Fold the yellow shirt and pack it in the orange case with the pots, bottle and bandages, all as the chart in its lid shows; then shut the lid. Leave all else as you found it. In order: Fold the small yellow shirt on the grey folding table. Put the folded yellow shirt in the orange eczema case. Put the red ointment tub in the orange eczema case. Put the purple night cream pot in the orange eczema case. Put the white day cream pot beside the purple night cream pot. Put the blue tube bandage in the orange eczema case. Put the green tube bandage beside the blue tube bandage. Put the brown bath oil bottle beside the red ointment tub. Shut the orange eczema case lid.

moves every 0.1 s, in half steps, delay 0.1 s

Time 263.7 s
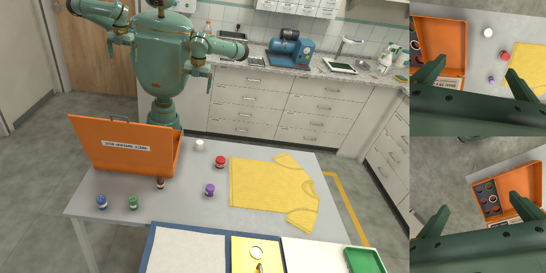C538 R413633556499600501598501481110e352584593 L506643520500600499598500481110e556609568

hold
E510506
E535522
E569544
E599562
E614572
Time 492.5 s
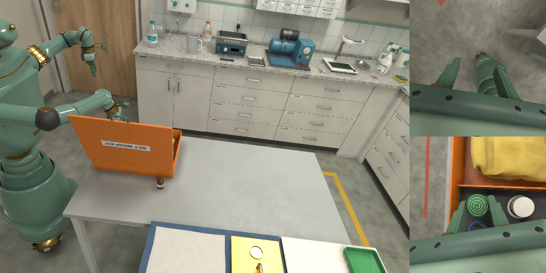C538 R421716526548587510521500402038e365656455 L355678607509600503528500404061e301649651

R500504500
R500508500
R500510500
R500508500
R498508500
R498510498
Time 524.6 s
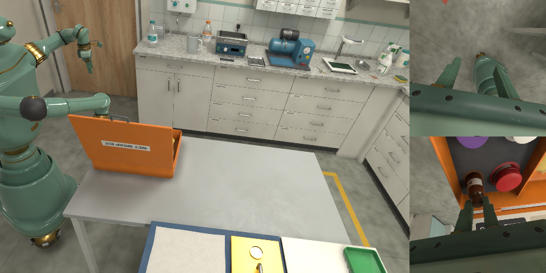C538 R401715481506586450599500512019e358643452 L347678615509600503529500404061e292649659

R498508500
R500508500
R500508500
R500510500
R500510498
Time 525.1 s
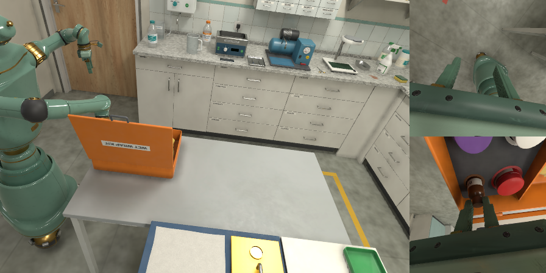C538 R401717481506586450599500512019e359644452 L347678615509600503529500404061e292649659

R498510498
R498508500
R500508500
R500508500
R498510500
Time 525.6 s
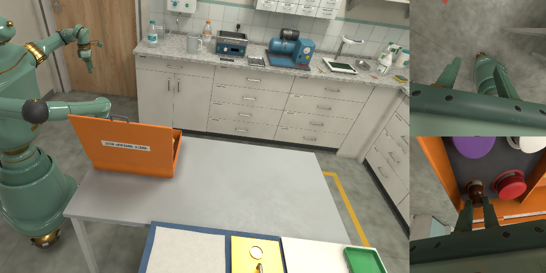C538 R401720481506586450599500512019e359646452 L347678615509600503529500404061e292649659

R500500500
hold
hold
hold
hold
hold
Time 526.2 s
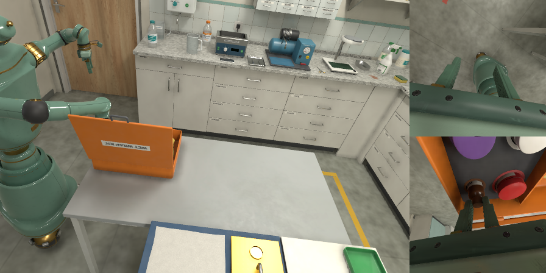C538 R401720481506586450599500512019e359646453 L347678615509600503529500404061e292649659

R498500498500500500510
hold
hold
R500498500
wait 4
R498484500
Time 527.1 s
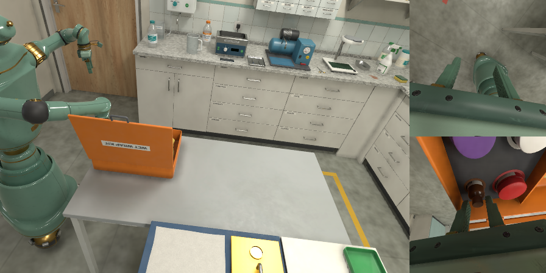C538 R401720480506586450599500512029e359646452 L347678615509600503529500404061e292649659

R498464500
R498442502
R494426506502502500500
R483420519504510502500
R472422531508518502503
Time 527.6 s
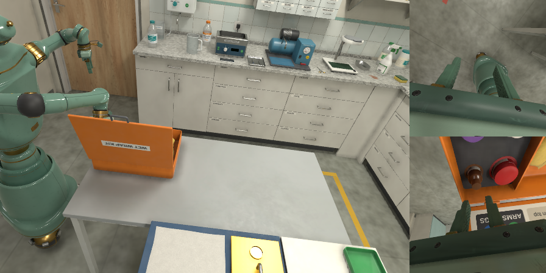C538 R400706482506587451599500511029e358638451 L347678615509600503529500404061e292649659

R462426534510524502500
R457432528510526500500
R459438516510526496500
R462442510510526492500e489478471
R464446506509526488500
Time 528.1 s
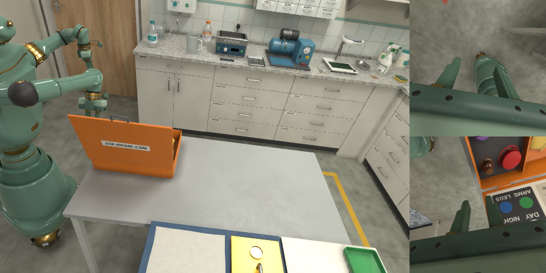C538 R390688489498591459599497488031e355627450 L347678615509600503529500404061e292649659

R462448502509524486500
R462450500509524486500
R466452500509526484500
R470454497511526483500
R470454495511526483500
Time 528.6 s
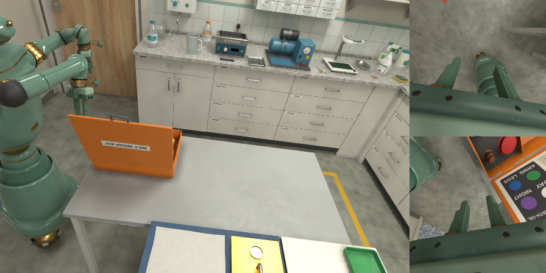C538 R381674489503595468592485465032e352621441 L347678615509600503529500404061e292649659

R476454495511524483500
R480454495509524486500
R486454491511524485500
R491454488511524487500
R495450486511524487500
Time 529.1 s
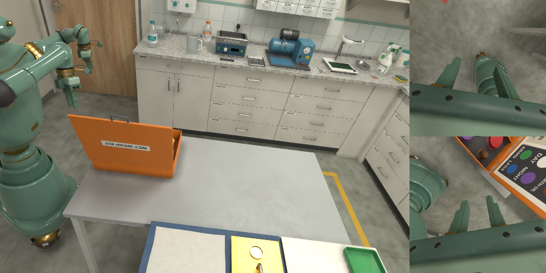C538 R375661488512597477578477443032e348618433 L347678615509600503529500404061e292649659

R497448484513522487503
R497446480513522487500
R497444476513524487500e479490471
R495442472513524487500e479492471
R495442470513524487500e472486469
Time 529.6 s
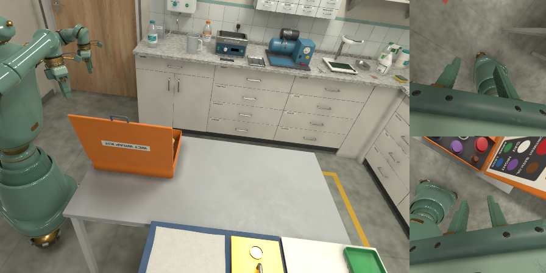C538 R375647483519597486560477424035e342614425 L347678615509600503529500404061e292649659

R494444466513524485500e468482470
R494448464513524485500e470490467
R494452460515524487500
R494456458515524487500
R494464456513524487500
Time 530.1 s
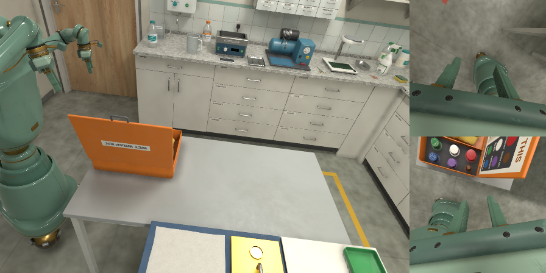C538 R374632473529595494538482409035e334611416 L347678615509600503529500404061e292649659

R492470456513524489500
R492480454513522489500e462504462
R494488450514520491500
R501494444516520493500
R511498437518520495500
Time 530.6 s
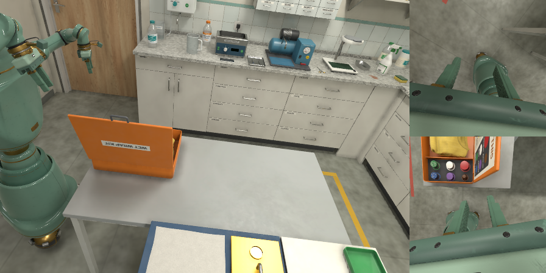C538 R372626460538592499517492402035e325613406 L347678615509600503529500404061e292649659

R521500429520518499500
R526498421522516501500
R532498414522516503500
R536498414522516503500
R529498433518512501500
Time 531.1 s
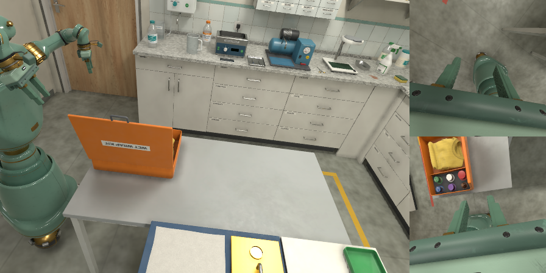C538 R378626441539592510502511401035e317622396 L347678615509600503529500404061e292649659

R518500455512508501500
R507498478506504500500
R502498494
hold
hold
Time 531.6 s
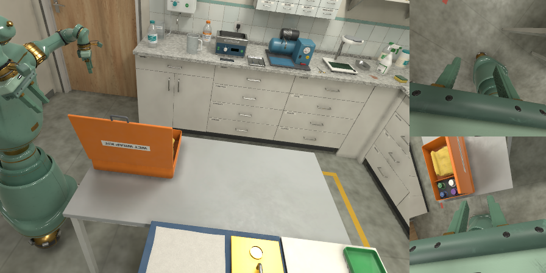C538 R383626430539591518495521402035e315625394 L347678615509600503529500404061e292649659

R500500500
B502501500
B505502500
B509502500
B513503500
B516505500
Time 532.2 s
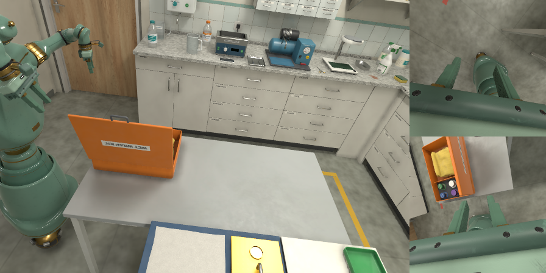C538 R385626431539590517495521402035e317625394 L349678616509600503529500404061e294649659

B519506500
B522507500
B524508500
B526508500
B527508500
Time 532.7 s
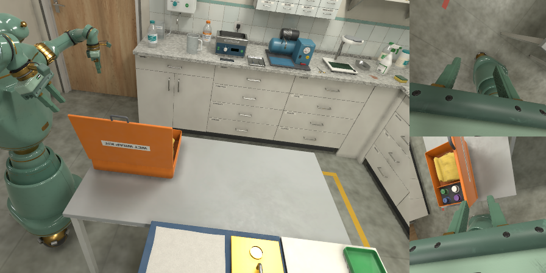C538 R396626434539590517495521402035e328625397 L360678619509600503529500404061e305649662

B529509501
B529509501
B529509500
B529509500
B528509500
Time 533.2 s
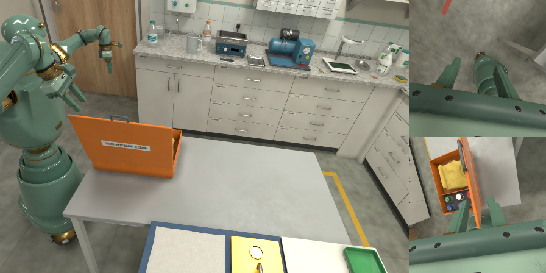C538 R412626438539591517495521402035e344625401 L375678623509600503529500404061e321649666

B526508500
B524507500
B522507500
B519506500
B517505500
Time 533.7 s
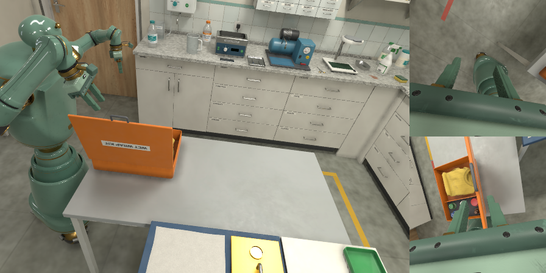C538 R426626442539591517495521402035e358625405 L389678626509600503529500404061e335649670

B513504500
B509503500
B505502500
hold
hold
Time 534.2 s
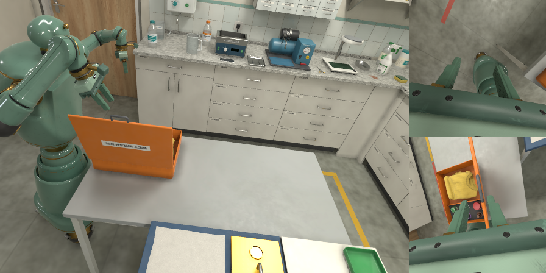C538 R432626443539591517495521402035e364625406 L396678628508600503529500404061e341649672

hold
hold
hold
E497496
E484478
E466453
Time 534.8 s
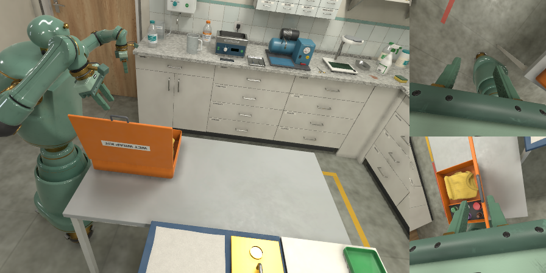C538 R432626443539591517495521402035e364625406 L396678628509600503529500404061e341649672

E454435
E456438
hold
hold
hold
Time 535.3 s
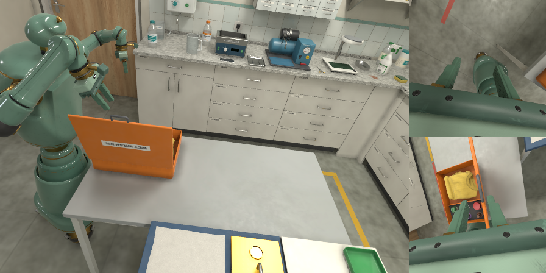C538 R432626443539591517495521402035e364625406 L396678628509600503529500404061e341649672

hold
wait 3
R500500500
R502504499
R504506499
R506508498
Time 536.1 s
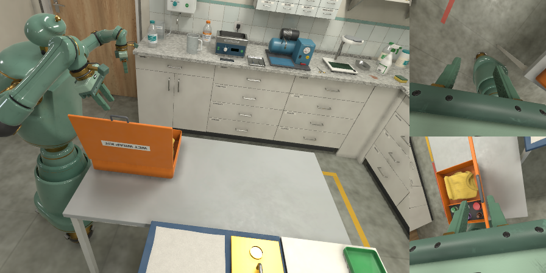C538 R432627443539591517495521402035e364625406 L396678628509600503529500404061e341649672

R506508498
R506508498
R506508498500500500497
R506508498
R506508498
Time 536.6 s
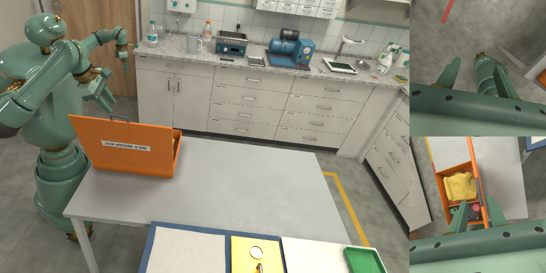C538 R434629443539591517495521402033e365626406 L396678628509600503529500404061e341649672

R504508501
R504508501
R504508499
R504510499
R504510499
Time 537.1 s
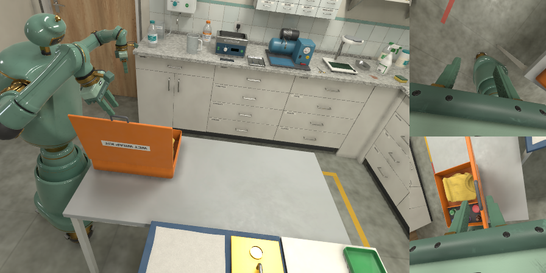C538 R436631443539591517495521402032e365627406 L396678628509600503529500404061e341649672

R506510498
R506508498500502500500
R504508501
R502510501
R502510501
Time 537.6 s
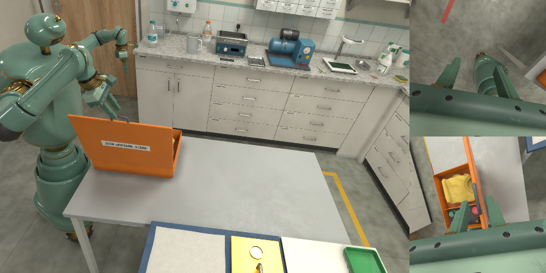C538 R437634443539591517495521402032e366629406 L396678628509600503529500404061e341649672

R504508501500500500497
R504508501
R505510503
R503510503
R503510503
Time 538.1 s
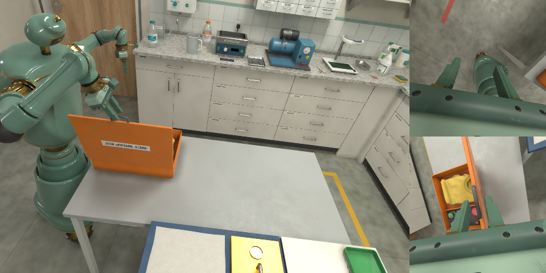C538 R439637443539591517495521402029e366630406 L396678628509600503529500404061e341649672

R502508501
R502508501
R502508501
R501504502
hold
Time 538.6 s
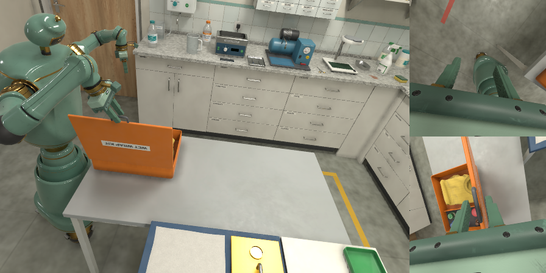C538 R440640444539591517495521402029e366632406 L396678628509600503529500404061e341649672

hold
R498498501500500500494
hold
R500500500
R500500500500500500494
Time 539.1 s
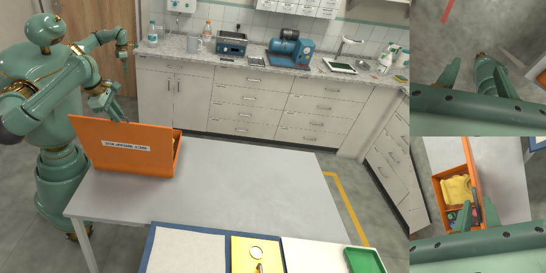C538 R440640444539591517495521402023e366632406 L396678628509600503529500404061e341649672

hold
R498498499500500500494
hold
R500500500500500500497
R500500500
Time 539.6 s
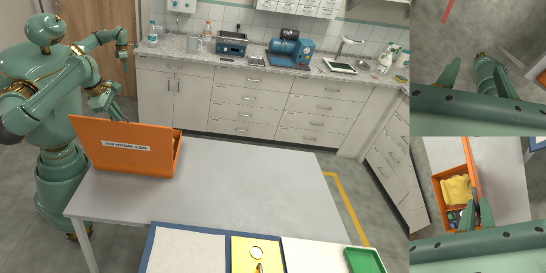C538 R440640444538591517495521402008e366632406 L396678628509600503529500404061e341649672

R499500498500500500497
hold
hold
R499500498500500500504
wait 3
R499498504
R500496515
R502492531498500501500
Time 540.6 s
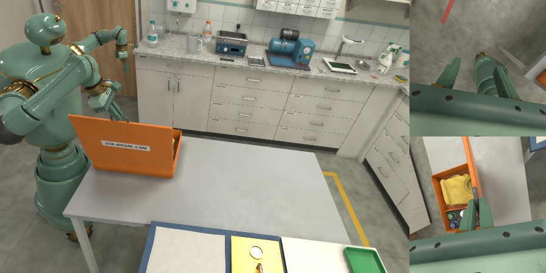C538 R440640445538591517495520402008e367632406 L396678628509600503529500404061e341649672

R502490545496500501500
R501490551496498499500
R503492551496498499500
R502494547
R502496547498500501500
